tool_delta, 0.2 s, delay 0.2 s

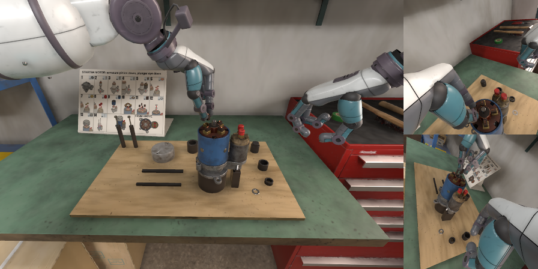R 268 229 361, 1 100 1, -72 0 69, 7, tips 24 39 134, 26 78 136, 9 54 93. L 12 188 429, 23 96 -16, -51 -1 -86, 0, tips 22 -42 154, 25 -65 155, 9 -55 84. Base. Camera 436, 0 52 86, 100 0 0

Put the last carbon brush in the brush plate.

R500501500t500500500i500500500m500500500 L497500508500500500500t501492498i500500499m500501500 B500500500
